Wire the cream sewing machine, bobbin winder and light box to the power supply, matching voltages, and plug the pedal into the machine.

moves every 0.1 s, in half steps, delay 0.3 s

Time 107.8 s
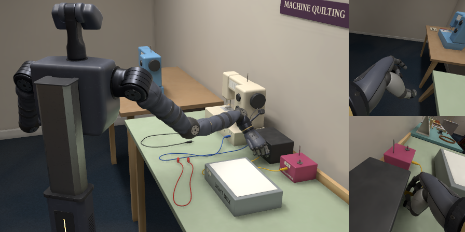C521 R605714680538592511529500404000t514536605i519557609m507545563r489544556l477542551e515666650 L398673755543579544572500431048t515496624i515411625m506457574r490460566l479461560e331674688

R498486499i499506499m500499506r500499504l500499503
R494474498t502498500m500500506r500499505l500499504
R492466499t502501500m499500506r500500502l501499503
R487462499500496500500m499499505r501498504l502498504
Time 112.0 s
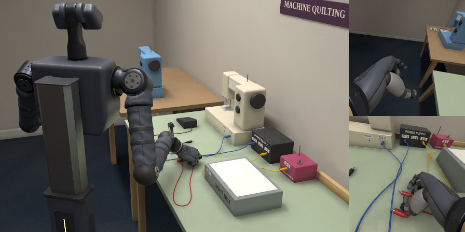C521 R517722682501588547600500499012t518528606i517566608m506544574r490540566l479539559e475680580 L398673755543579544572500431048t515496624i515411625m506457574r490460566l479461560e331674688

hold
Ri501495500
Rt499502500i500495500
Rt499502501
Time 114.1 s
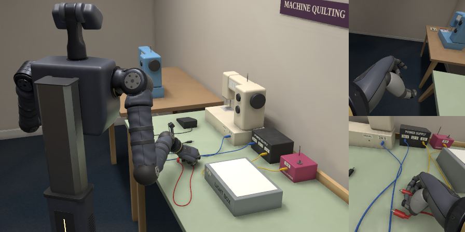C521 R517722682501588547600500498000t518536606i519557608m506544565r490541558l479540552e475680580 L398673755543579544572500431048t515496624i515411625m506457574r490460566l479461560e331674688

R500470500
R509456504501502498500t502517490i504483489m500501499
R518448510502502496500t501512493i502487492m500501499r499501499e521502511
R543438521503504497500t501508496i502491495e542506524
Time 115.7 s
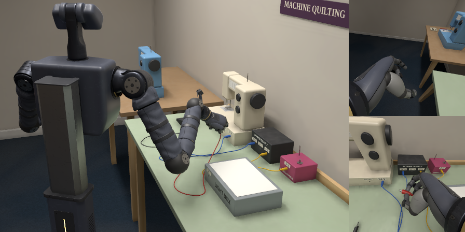C521 R550686694503585553600500494001t518535606i519556608m506546562r489543556l478542551e503678598 L398673755543579544572500431048t515496624i515411625m506457574r490460566l479461560e331674688

B501500500
B509500502
B524500505
B539500504
B548499500
B547499501
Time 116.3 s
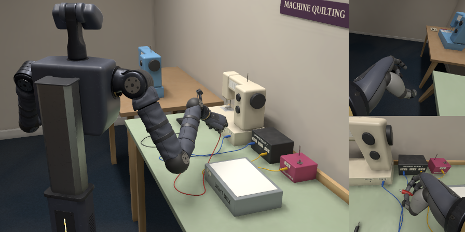C521 R549686696503585553600500495001t518535606i519556608m506546562r489543556l478542551e503678601 L397673756542579545573500432048t515496624i515411625m506457574r490460566l479461560e331674689

B538499501
B522499499
hold
hold
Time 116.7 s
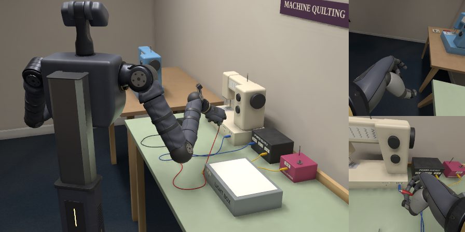C521 R551687721501585553600500498001t518535606i519556608m506546562r489543556l478542551e508679622 L397674776540579546575500434048t515496624i515411625m506457574r490460566l479461560e332674704

hold
hold
hold
hold
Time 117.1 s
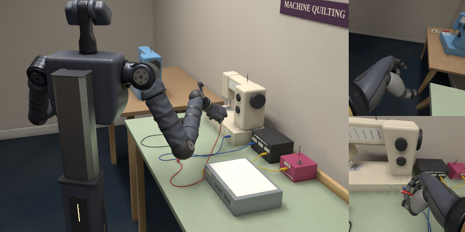C521 R552686724501585553600500497001t518535606i519556608m506546562r489543556l478542551e509678627 L399673780541579546575500433048t515496624i515411625m506457574r490460566l479461560e334674710

hold
hold
hold
hold
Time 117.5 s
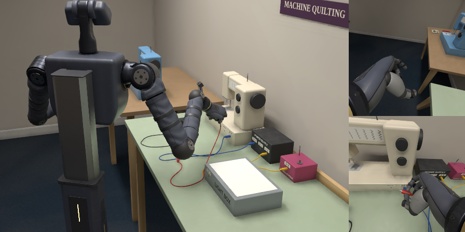C521 R552686725501585553600500498001t518535606i519556608m506546562r489543556l478542551e509678627 L398673780541579546575500434048t515496624i515411625m506457574r490460566l479461560e334674710

R508508492500508500500t502509495 B500500500
R520516478500520500500
R536524461499534502500
R551530446499544502500
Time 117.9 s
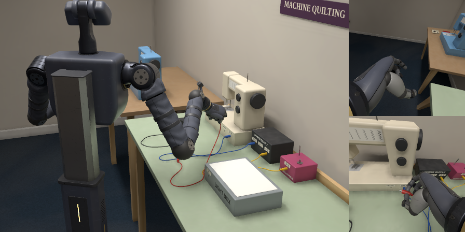C521 R552686725501585553600500498001t518535606i519556608m506546562r489543556l478542551e509678628 L398673780541579546575500434048t515496624i515411625m506457574r490460566l479461560e334674710

R563534433499554502500e475512507
R569538425499562502500t502510495e479512513
R569538425499564502500t502512494i502489494e483512525
R565538428497564503500t502514492i502487492e490512535
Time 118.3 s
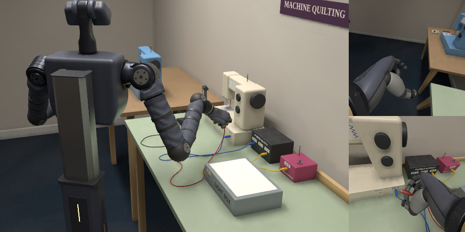C521 R559691717512585551597501475001t518535606i519556608m506546562r489543556l478542551e504681628 L398673780541579546575500434048t515496624i515411625m506457574r490460566l479461560e334674710

R562540437497564503500t502516491i501485490e499508548
R555542447495562502500t503518489i499483488e506506557
R544542462495556502500t503519488e509502560
R534540477495548502500e512498559
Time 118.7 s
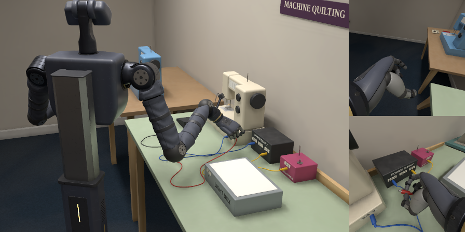C521 R575699700532586540575503434001t518535606i524556608m506546562r489543556l478542551e500684632 L398673780541579546575500434048t515496624i515411625m506457574r490460566l479461560e334674710

R521532487495536502500
R511522494497524503500t503517490i504484490
R505510498t502515491i503486491
Rt502511494i502490494r500501499
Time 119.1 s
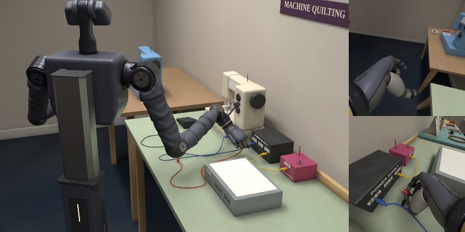C521 R585709691543588521542501409000t518536606i519556608m506546562r489543556l478542551e502684645 L398673780541579546575500434048t515496624i515411625m506457574r490460566l479461560e334674710

Rt501509496i501492496
hold
R502500501
R511502505498498506500
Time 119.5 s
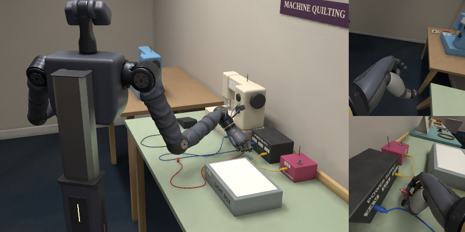C521 R587712690544588515532500405000t519536606i519556608m506546562r490543556l478542551e503684649 L398673780541579546575500434048t515496624i515411625m506457574r490460566l479461560e334674710

R521504507495496513500
R529506508492494518500
R532508511492492523500
R528504510495494517500
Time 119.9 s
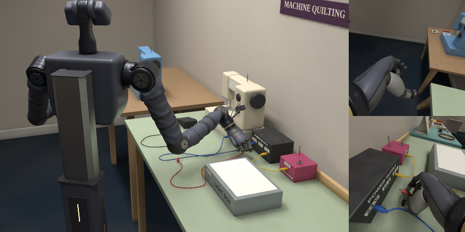C521 R588712690543589515532500405001t519535606i518556608m506546562r490543555l478542551e504683650 L398673780541579546575500434048t515496624i515411625m506457574r490460566l479461560e334674710

R521502507495496511500
R513500505i502491495r500500501
R509498504
R507500503
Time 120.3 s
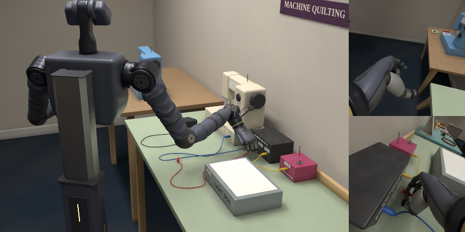C521 R594714692529595512537500407001t519535606i518556608m506546562r490543555l478542551e511679656 L398673780541579546575500434048t515496624i515411625m506457574r490460566l479461560e334674710

R507500503
R507500503
R509500504
Rt502511494i502489493
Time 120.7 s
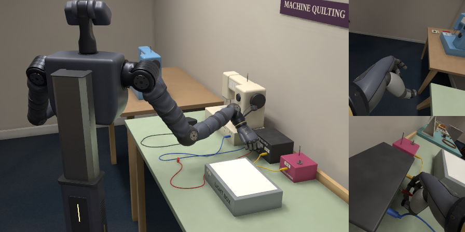C521 R596714693527596511538500407001t519535606i519556609m506546562r490543556l478542551e514677658 L398673780541579546575500434048t515496624i515411625m506457574r490460566l479461560e334674710

Rt502513493i502488492
R506500502t502514492i502486491
Rt503516491i502484489
Rt503517490i502482488
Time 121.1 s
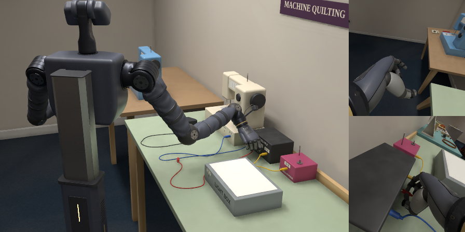C521 R597714693527596511537500407000t518536606i519557609m506546562r490543556l478542551e514677658 L397673780541579546575500434048t515496624i515411625m506457574r490460566l479461560e334674710

Rt504518489
hold
R506500502t504522485i505479484
R511500505t504523484i505478483
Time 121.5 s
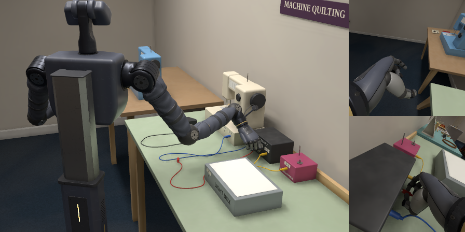C521 R597714693527596511537500407000t517536606i518556608m506546562r490543556l478542551e514677658 L398673780541579546575500434048t515496624i515411625m506457574r490460566l479461560e334674710

R515500506500502500500t504524484
R517498507500504500500
R519496510
R521498511500502500500
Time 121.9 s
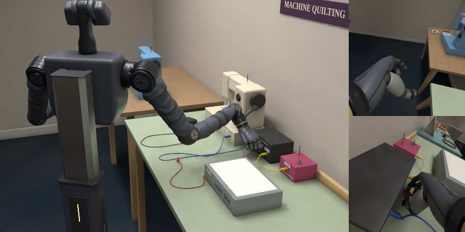C521 R597714693527596511537500407000t518536606i519556608m506546562r490543556l478542551e515676659 L397673780541579546575500434048t515496624i515411625m506457574r490460566l479461560e334674710

R525498513501502498500
R523498512
R523498512501500498500
hold
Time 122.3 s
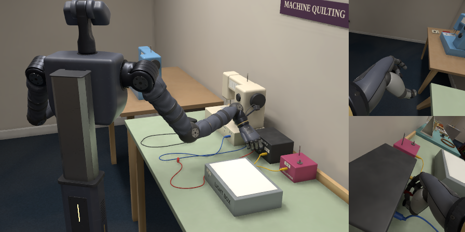C521 R599714694527596510535500406000t516537606i519557608m506546562r490543556l478542551e516675661 L397673780541579546575500434048t515496624i515411625m506457574r490460566l479461560e334674710

hold
R515500506
R508500501503494499500
R503502499502492501500
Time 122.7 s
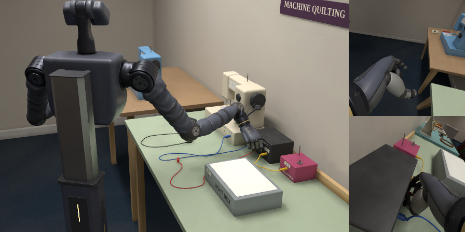C521 R599714694527596509533499406000t515537605i518557608m506546562r490543556l478542551e517674662 L397673780541579546575500434048t515496624i515411625m506457574r490460566l479461560e334674710

R499502497500494500500
R499502497500496500500
hold
hold
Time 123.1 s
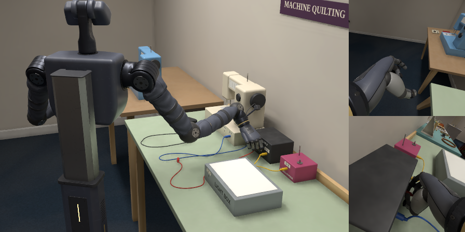C521 R599714694527596511536500407000t516537606i519557608m506546562r490543556l478542551e516676660 L398673780541579546575500434048t515496624i515411625m506457574r490460566l479461560e334674710

R506500502
R508500506
R514500508
R516500509
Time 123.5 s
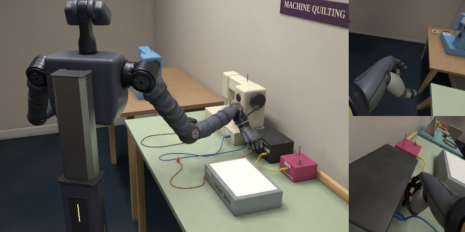C521 R599714694527596511537500407000t517537606i519556608m506546562r490543556l478542551e515676660 L398673780541579546575500434048t515496624i515411625m506457574r490460566l479461560e334674710

R517500507
Rt503518489i504481488
R513500505t501506497i501493497
R510500502t501499500i500501500
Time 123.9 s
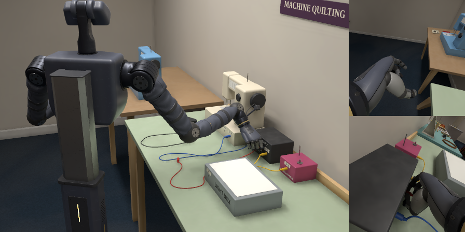C521 R599714694526596510537500407000t516537606i518557608m506546562r490543556l478542551e516675661 L397673780541579546575500434048t515496624i515411625m506457574r490460566l479461560e334674710

R504502500t501498500i500502500
R500504500t502497501i500503500
Rt501496500i500504499
Rt501491501i499508499m500499505r500498503l500498504
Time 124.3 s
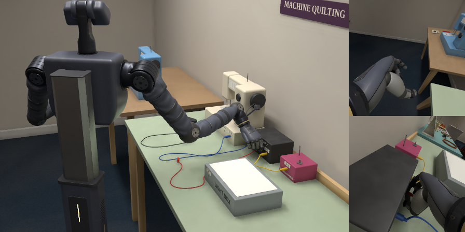C521 R600713694527596511537500407001t514536606i518557609m506546562r490543556l478542551e516675660 L397673780541579546575500434048t515496624i515411625m506457574r490460566l479461560e334674710

Rt501494500m500499506r500499503l500499503
R498498499t501498500i499504500m500498508r500498506l501498506
R496486498t501501500m500499507r500499503
R494474498i500499500r500500502l500500503
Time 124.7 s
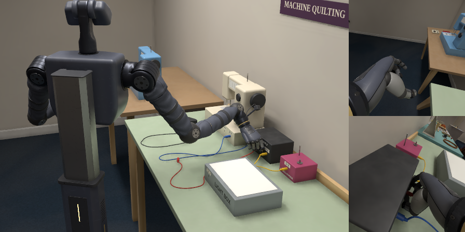C521 R600714694527596511537500407008t516531606i518562608m506545563r490543557l478541551e516675660 L398673780541579546575500434048t515496624i515411625m506457574r490460566l479461560e334674710

R493466497500498500500m500500503r500500502l500500502e506500485
R489464495503494499500e503502477
R482464497509482499500m500500501r500500502
R473466497514468497500r500500502l501500501
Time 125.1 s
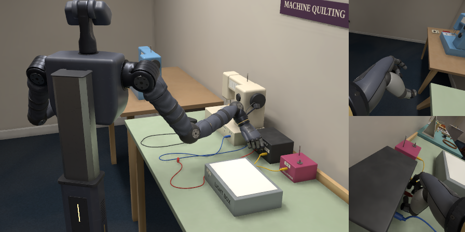C521 R599711694527596511537500407012t517528606i517566608m506543572r490541562l478539557e516676660 L398673780541579546575500434048t515496624i515411625m506457574r490460566l479461560e334674710

R459470500516454498500l501500501
R446472503516446498500
R438476508514442497500r500499501
R434480511512440497500e465510420
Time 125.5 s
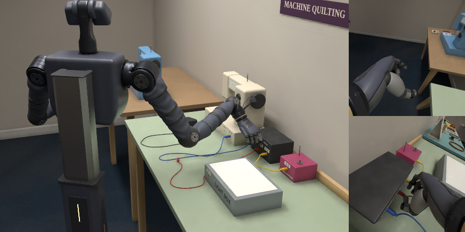C521 R595704694526594520550505413011t517528606i517566608m506543574r490541564l478539559e514678651 L398673780541579546575500434048t515496624i515411625m506457574r490460566l479461560e334674710

R431484514510440498500e469502419
R430486516508440497500
R428488517506440496500
R426490516506438496500
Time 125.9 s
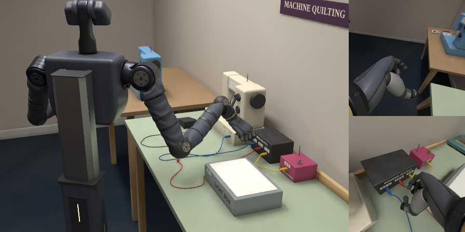C521 R582698696515591539581511443011t517528606i517566608m506543574r490540566l479539559e505682634 L398673780541579546575500434048t515496624i515411625m506457574r490460566l479461560e334674710

R425490518506438496500
R427490519508440497500e495474435
R427490519508440497500
R427490519506438496500
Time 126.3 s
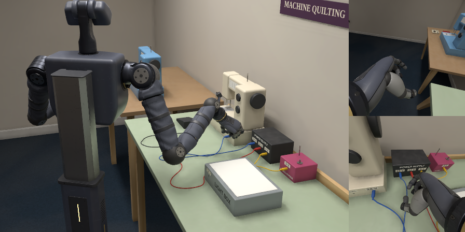C521 R565695700497589546598510486011t517528606i517566608m506543574r490540566l479539559e499680619 L398673780541579546575500434048t515496624i515411625m506457574r490460566l479461560e334674710

R426490521506438496500
R426490521507440499500
R429488520507440499500
R431484519507440499500
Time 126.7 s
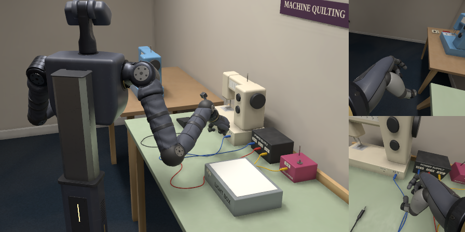C521 R546692705477587544593506537011t517528606i517566608m506543574r490540566l479539559e500672604 L398673780541579546575500434048t515496624i515411625m506457574r490460566l479461560e334674710

R441482516506446501500
R453482515504454500500
R467486510504466500500
R480488507502478501500
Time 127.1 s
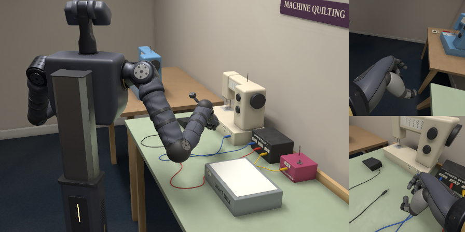C521 R531690708463586535571502570011t517528606i517566608m506543574r490540566l479539559e506666600 L398673780541579546575500434048t515496624i515411625m506457574r490460566l479461560e334674710

hold
hold
hold
R500500500 B500500498
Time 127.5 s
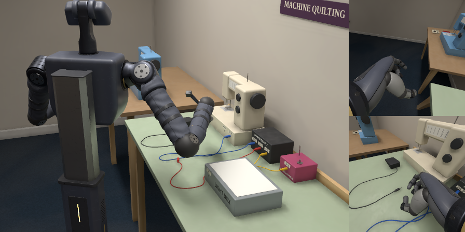C521 R523687710455585527550500587011t517528606i517566608m506543574r490540566l479539559e513661600 L398673780541579546575500434048t515496624i515411625m506457574r490460566l479461560e334674710

B500500494
B500500487
B499500480
B499500474
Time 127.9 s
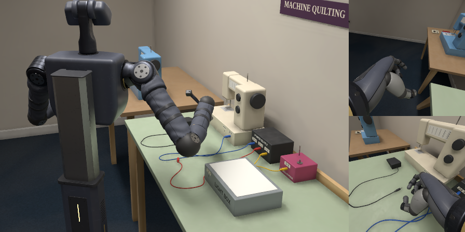C521 R523686709454585526550500587011t517528606i517566608m506543574r490540566l479539559e513661599 L399673780541579546575500433048t515496624i515411625m506457574r490460566l479461560e334674710

R501500498 L503500499 B498500468
R501500498 B498500462
R501500498 B498500456
B498500450
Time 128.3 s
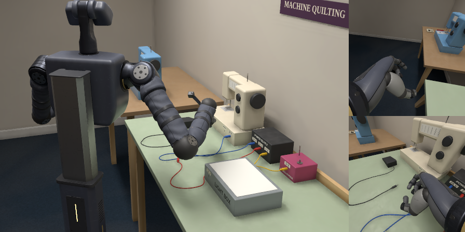C521 R527686702456585529555500583011t517528606i517566608m506543574r490540566l479539559e511661594 L407673780544579543570500429048t515496624i515411625m506457574r490460566l479461560e338674714

B498500445
R501500498 B498500440
L501498498 B497500436
B497500432
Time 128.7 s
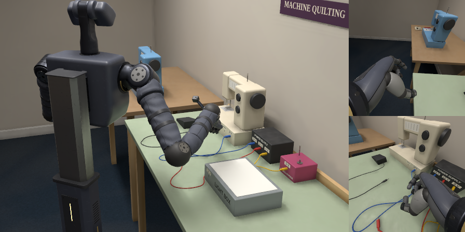C521 R535686682461585536568500573011t517528606i517566608m506543574r490540566l479539559e501661577 L430673778550579536558500419048t515496624i515411625m506457574r490460566l479461560e351674725

B497500428
L500500500 B497500425
B497500422
B497500420
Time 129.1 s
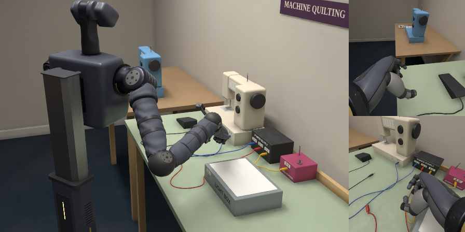C521 R540686658468585542580500560011t517528606i517566608m506543574r490540566l479539559e490661563 L454673772556579526543500410048t515496624i515411625m506457574r490460566l479461560e365674732

B496500417
B496500416
B497500415
B497500415
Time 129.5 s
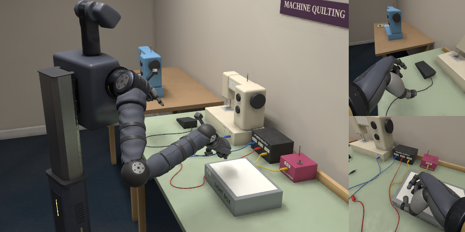C521 R541686626479585549592500539011t517528606i517566608m506543574r490540566l479539559e469661546 L483673757560579512520500402048t515496624i515411625m506457574r490460566l479461560e387674739

R500500500 L502500501 B496500416
B496500417
B496500417
B497500419
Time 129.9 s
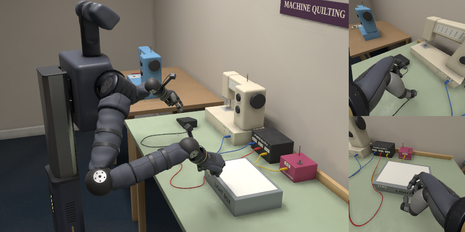C521 R530686588494585552599500512011t517528606i517566608m506543574r490540566l479539559e436661531 L513673730561579495491500400048t515496624i515411625m506457574r490460566l479461560e419674740

B497500422
B497500425
L499500502 B497500428
B497500432
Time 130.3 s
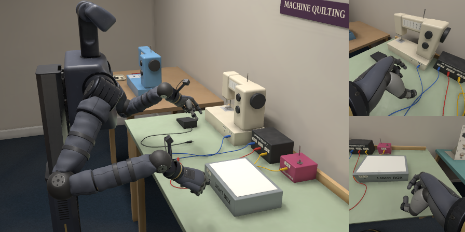C521 R516686562505585553599500490011t517528606i517566608m506543574r490540566l479539559e414661527 L530673705559579482470500405048t515496624i515411625m506457574r490460566l479461560e437674736

B497500436
B497500441
B497500446
L499500502 B498500451
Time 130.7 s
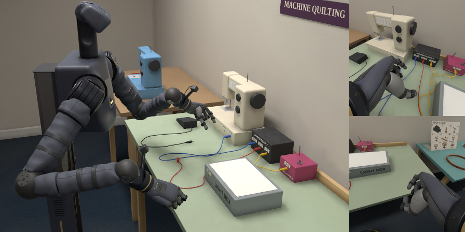C521 R494686539518585550594500467011t517528606i517566608m506543574r490540566l479539559e384661529 L541673674553579468448500414048t515496624i515411625m506457574r490460566l479461560e461674725

R501500503 B498500457
B498500463
B499500469
L499500502 B499500475
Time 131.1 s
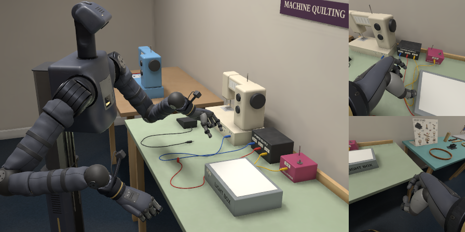C521 R479686528524585547589500454011t517528606i517566608m506543574r490540566l479539559e370661533 L544673655548579461437500422048t515496624i515411625m506457574r490460566l479461560e470674717

B499500482
R502498501 L501500503 B499500488
hold
R502500501
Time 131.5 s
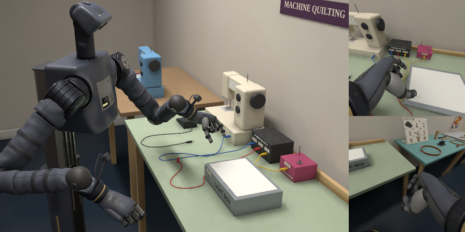C521 R468686522529585544584500446011t517528606i517566608m506543574r490540566l479539559e358661537 L545673642544579457430500429048t515496624i515411625m506457574r490460566l479461560e478674710

hold
hold
hold
hold
